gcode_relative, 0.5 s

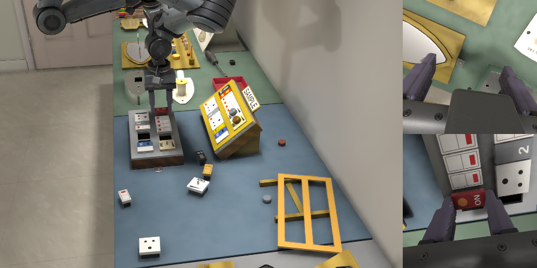R 244 -61 71, 0 0 -100, -100 6 1, 43. L 292 357 151, 10 14 -99, 14 -98 -12, 94. Base. Camera 80 -1340 789, 19 82 -54, 97 -23 0

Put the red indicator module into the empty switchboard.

T1 G91 G1 X-0.8 Y-0.6 Z-21.3 A0.0 B0.0 C0.0 S30.8
